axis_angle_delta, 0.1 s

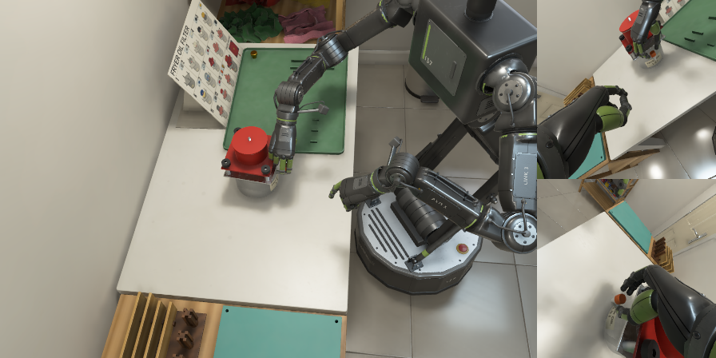R 532 -77 873, 12 -5 -99, 51 86 2, 29, tips 15 25 124, 24 69 126, 6 69 125, -10 40 65, -22 40 59. L 439 173 944, -1 0 -100, -82 57 0, 0, tips 33 -78 95, 29 -109 122, 5 -40 64, -10 -38 58, -22 -37 55. Base. Camera 823 773 2087, -15 -55 -82, -92 38 -9

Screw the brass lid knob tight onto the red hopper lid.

right position: 0.0 0.0 0.4; gripper: 2.9; thumb: 0.0 0.0 0.0; index: 0.0 0.1 0.0; middle: 0.0 0.0 0.0; ring: 0.0 0.0 0.0; little: 0.0 0.0 0.0
left position: 0.0 0.0 0.0; rotation: 0.98 -0.17 -0.03 0.1; thumb: 0.0 0.0 0.0; index: 0.0 0.0 0.0; middle: 0.0 0.0 0.0; ring: 0.0 0.0 0.0; little: 0.0 0.0 0.0
base: 0.0 0.0 0.0
